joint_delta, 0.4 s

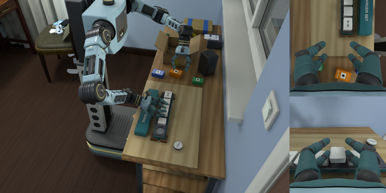R joints 22 68 -90 118 -61 -68 -145, 412 -268 101, 97 0 -25, 0 -100 0, 36, tips 19 -26 131, 19 26 131, -19 27 131, -19 -27 131. L joints 52 33 -61 99 -105 76 -125, 463 20 181, 0 -48 -88, -100 1 -1, 57, tips 19 37 131, 19 -37 131, -19 -37 131, -19 37 131. Torso joints 691. Base. Camera 500 -1156 1045, -16 71 -69, 98 22 0

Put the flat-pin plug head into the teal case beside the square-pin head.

R497491499486496500506501t500500500i500500500m500489497r500511497 L500500500500500500500501t500501500i500500500m500500500r500500500 B500500500
